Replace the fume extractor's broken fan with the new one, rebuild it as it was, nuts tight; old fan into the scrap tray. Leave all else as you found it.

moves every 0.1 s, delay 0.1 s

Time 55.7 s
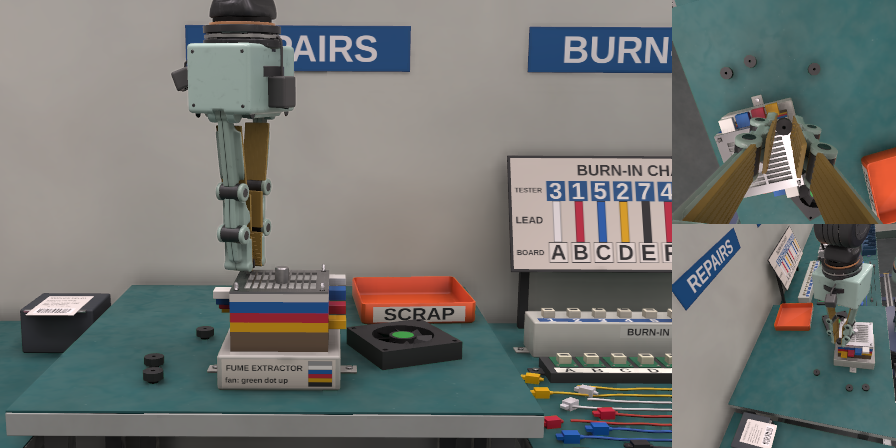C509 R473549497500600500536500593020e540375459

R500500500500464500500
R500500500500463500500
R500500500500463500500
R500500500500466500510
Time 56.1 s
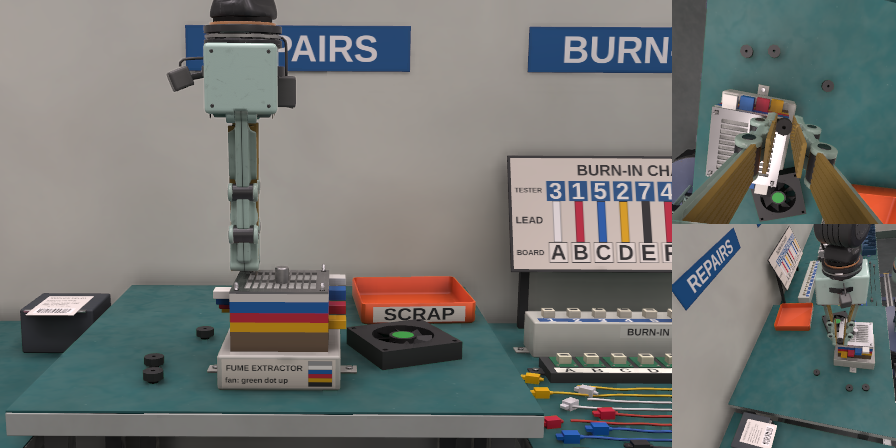C509 R473549497500600500488500599020e540375459

R500500500500479500507
R499500500
R494500498500499500500
R490500495
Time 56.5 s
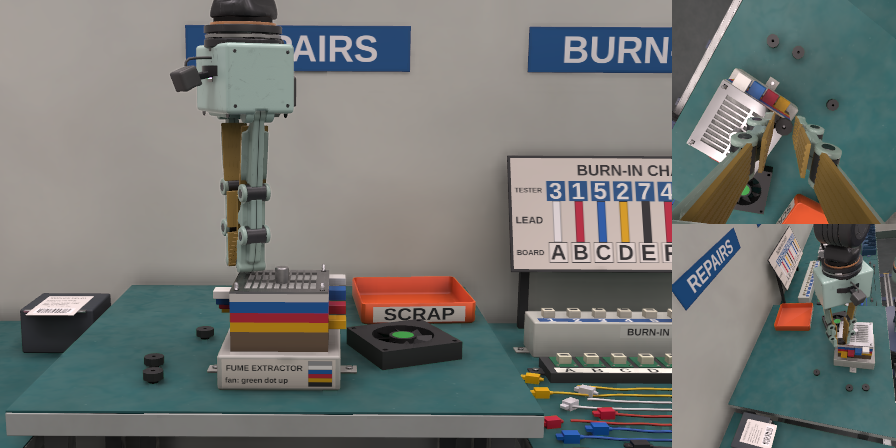C509 R473549497500600500456500590028e540375459

R491500498
R497500503
R505500506
R511500508
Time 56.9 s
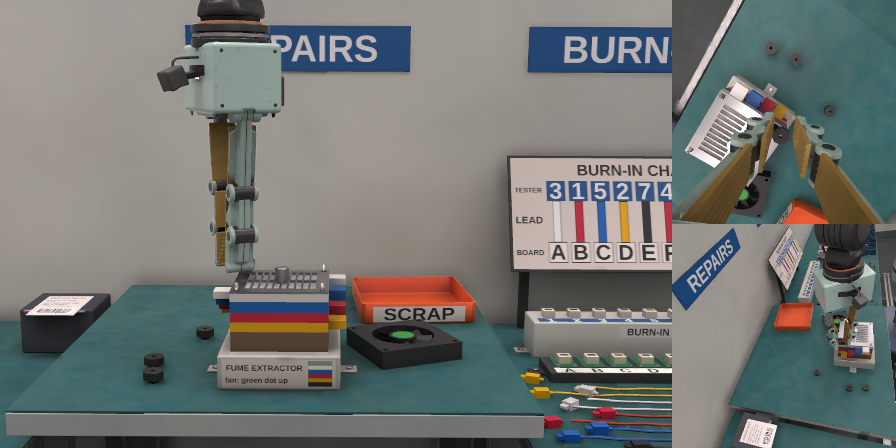C509 R470549496500600500456500590028e539376458

R514500509500500500500
R514500508
R510500502
R506500495
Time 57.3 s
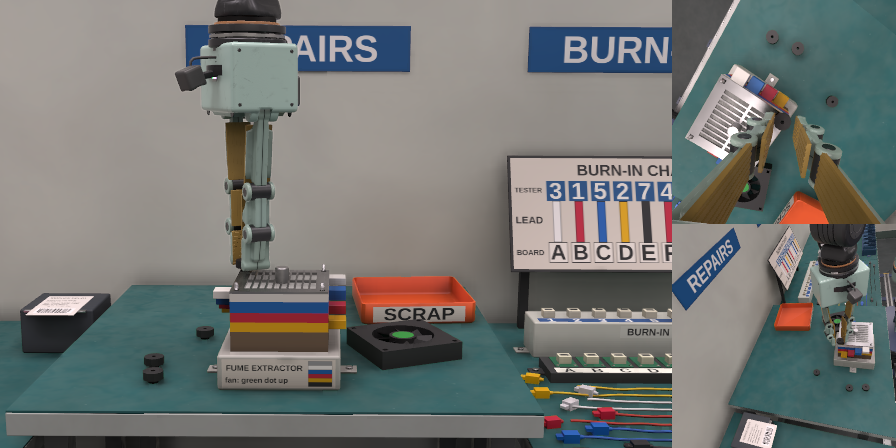C509 R475549498500600499456501590028e541375461

R497500492
R490500492
R487500492
R487500492
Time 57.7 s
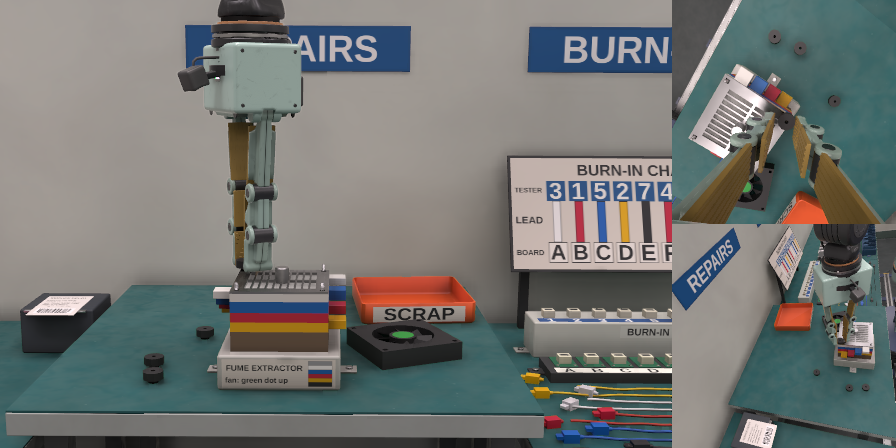C509 R474549497500600500456500590028e541374459

R490500498
R494500505
R502500508
R510501508
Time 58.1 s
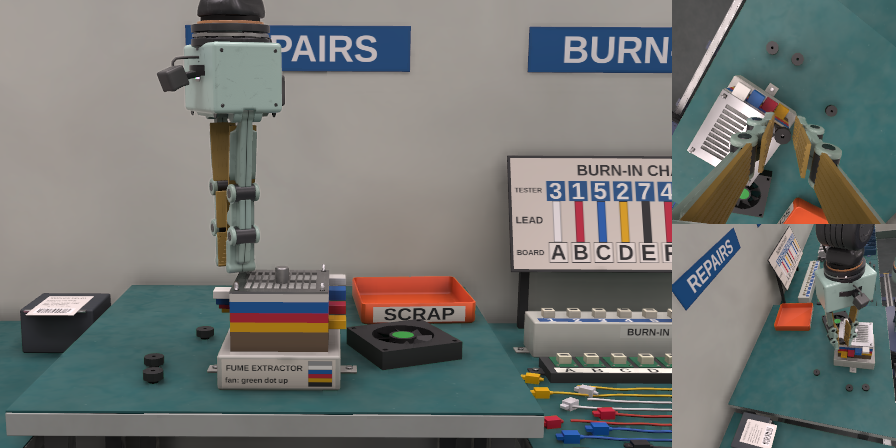C509 R470549496500600500456500590028e538376458

R514500509
R514500508
R511501502
R506500495
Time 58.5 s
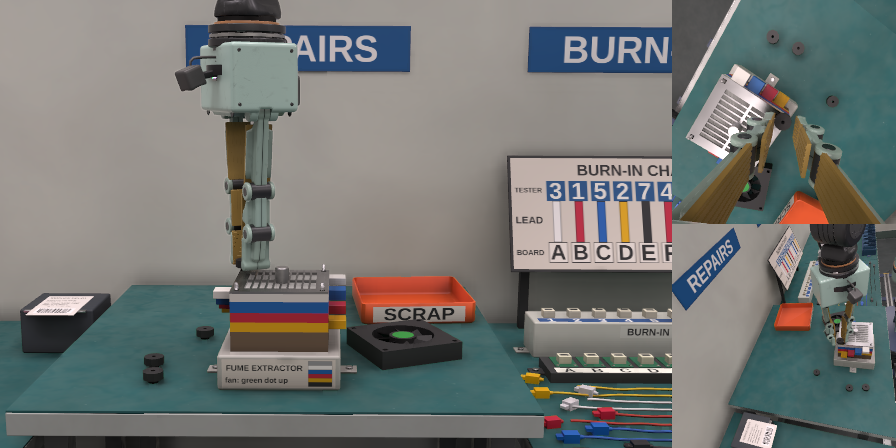C509 R475549499500600499456500590028e541375461

R497499491
R490500491
R486500491
R486500492
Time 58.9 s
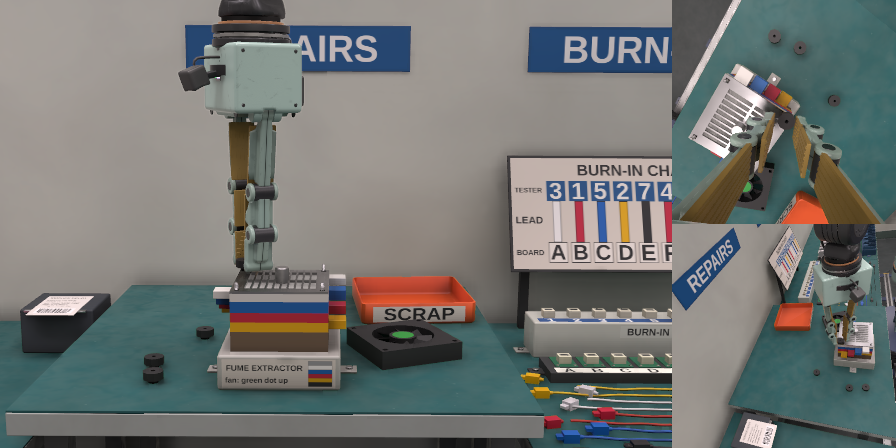C509 R474549497500600500456500590028e541374459

R490500498
R495500505
R503500509
R510501508
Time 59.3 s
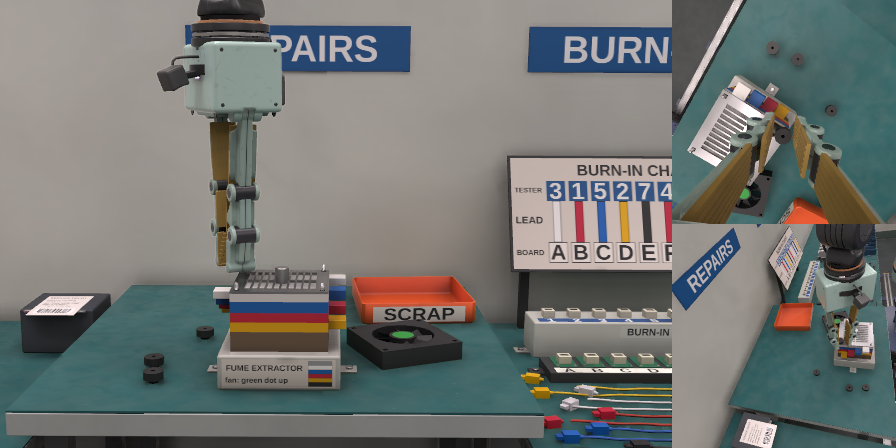C509 R470549496500600500456500590028e539376458

R513501509
R513501508
R510501502
R506501495
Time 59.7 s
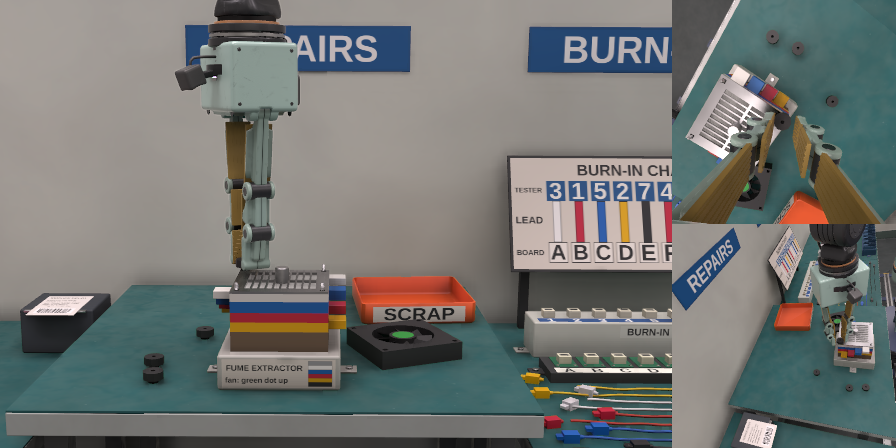C509 R475549498500600499456501590028e541375461

R498500492
R490499492
R486499491
R486499491
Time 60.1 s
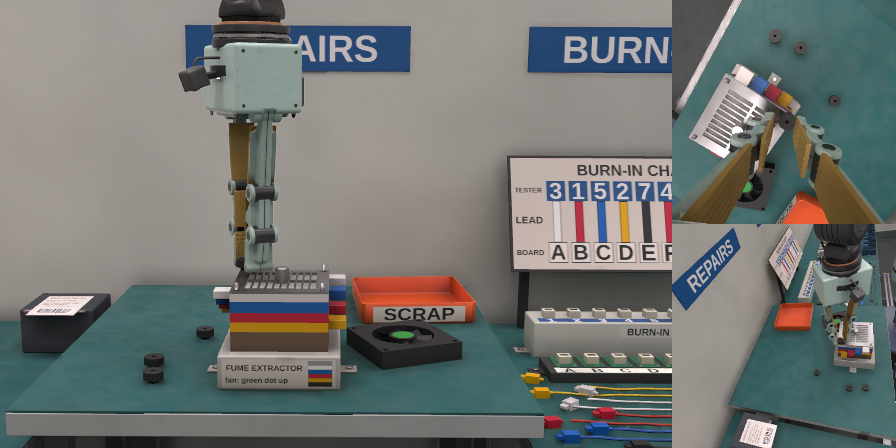C509 R474549497500600500456500590028e541374459

R492499494
hold
hold
R498499502
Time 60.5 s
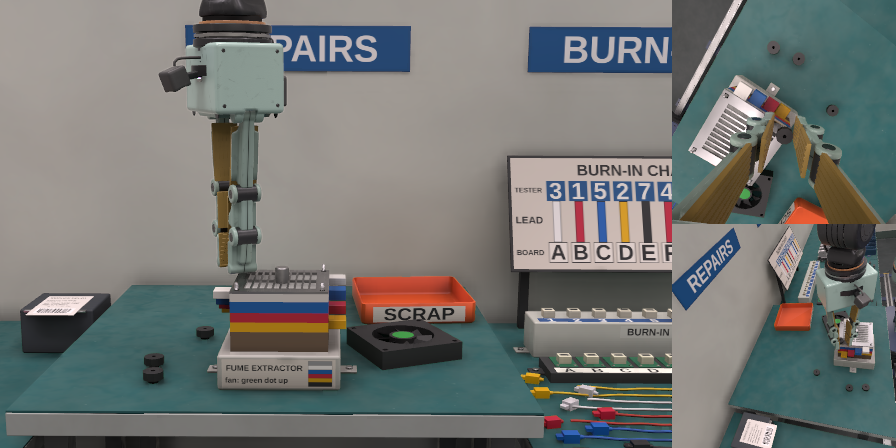C509 R471549495500600501456500590028e539376458

R497499506
R503500508
R510501508
R514501509
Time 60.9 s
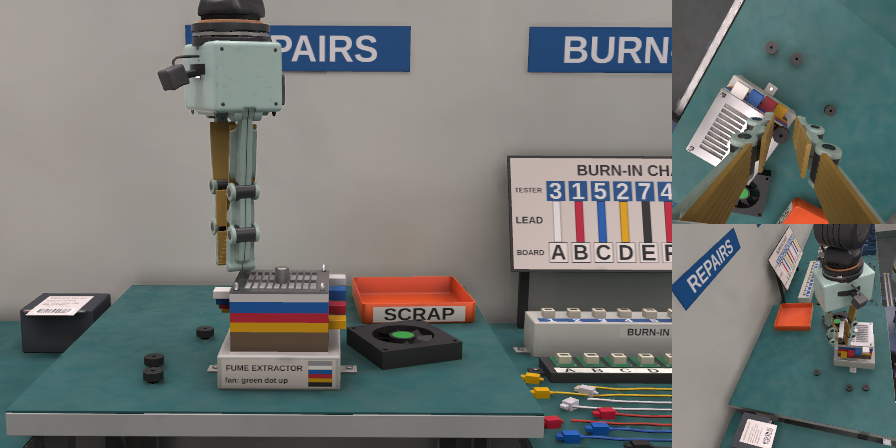C509 R470549496500600500456500590028e539376459

R514500508
R511501501
R506500495
R497500491
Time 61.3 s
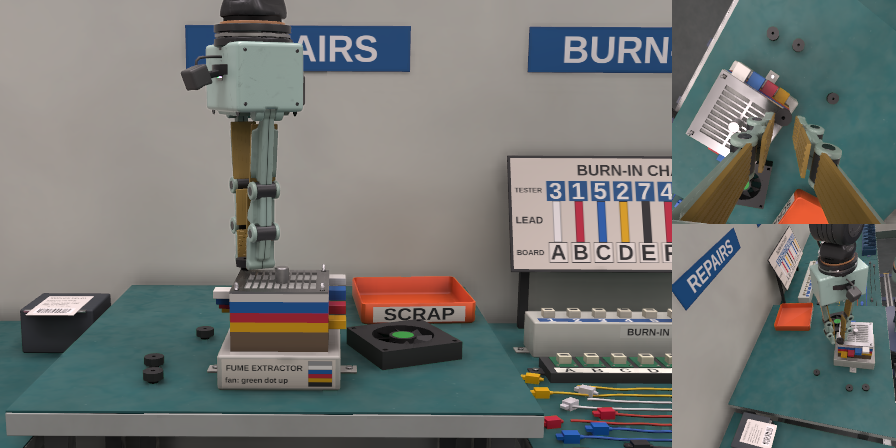C509 R476549499500600499456500590028e542374461

R490500492
R486500491
R486500493
R490500499
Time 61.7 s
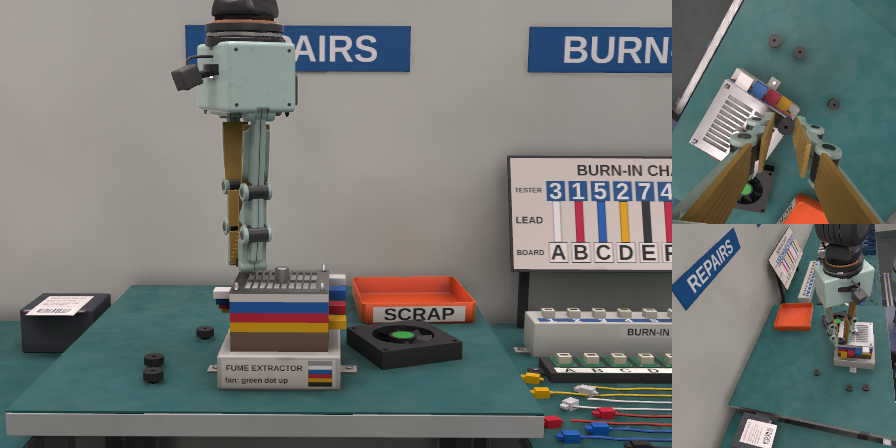C509 R473549496500600500456500590028e540375458

R495500505
R503500509
R510500508
R513500509
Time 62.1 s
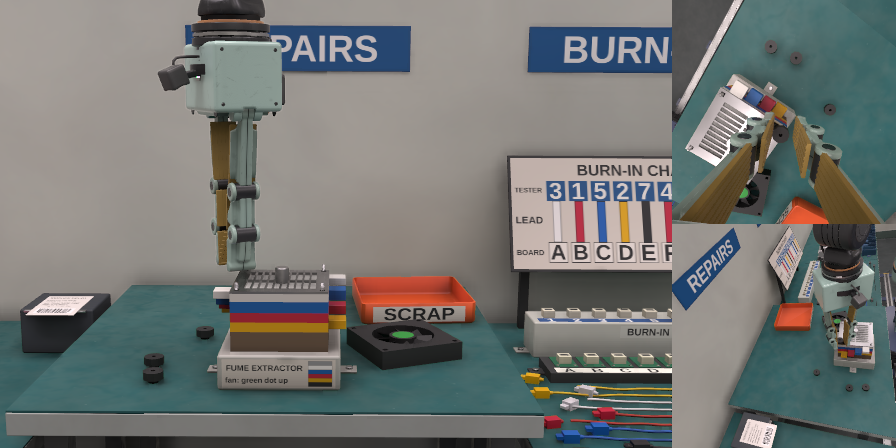C509 R471549496501600500456501590028e539376459

R513500507
R510500501
R506500495
R497500491
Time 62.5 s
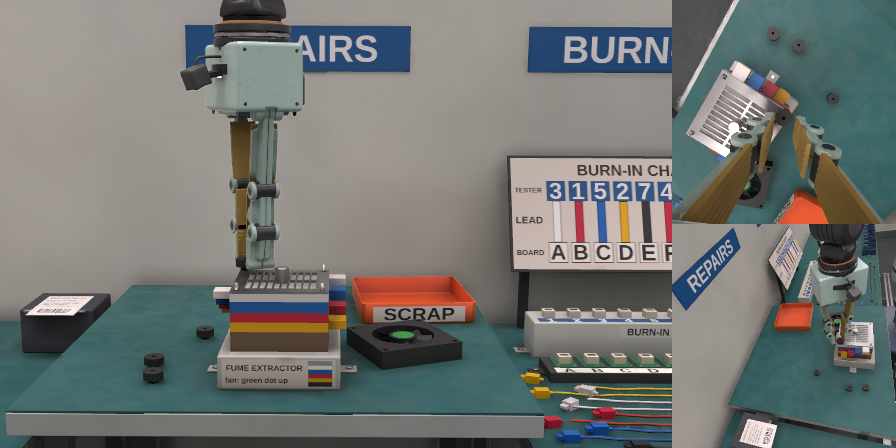C509 R476549499500600499456500590028e542374461

R490500492
R487500492
R487500492
R489500498
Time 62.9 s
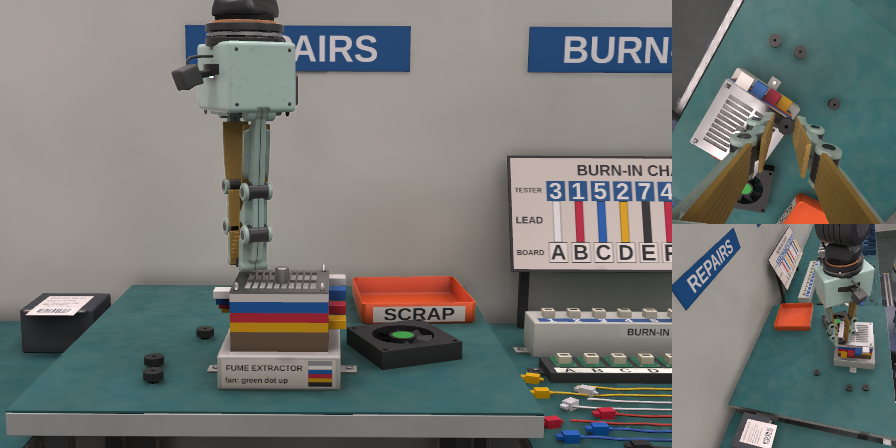C509 R473549496500600500456500590028e540375458

R494500505
R503500508
R509500506
R509500502
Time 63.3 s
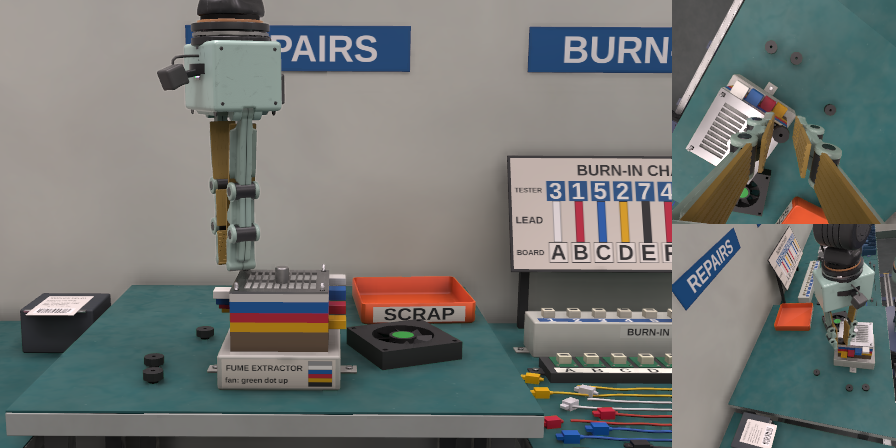C509 R471549497501600500456500590028e539376459

R505500500
R502500498
hold
hold
